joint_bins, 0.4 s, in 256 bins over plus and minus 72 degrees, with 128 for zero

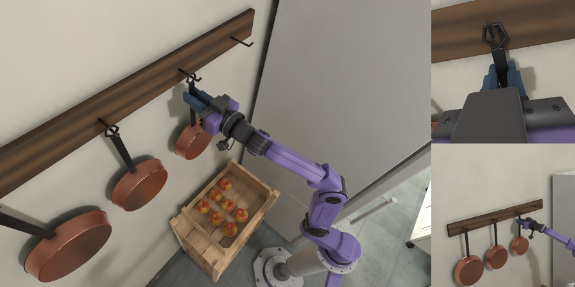R joints 0 -19 8 55 -54 37 46, 627 55 1559, 98 -19 4, -19 -98 0, 18. Camera 355 404 1966, 28 -50 -82, -86 -51 2

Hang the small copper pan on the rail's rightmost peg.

126 127 122 132 126 131 128 0
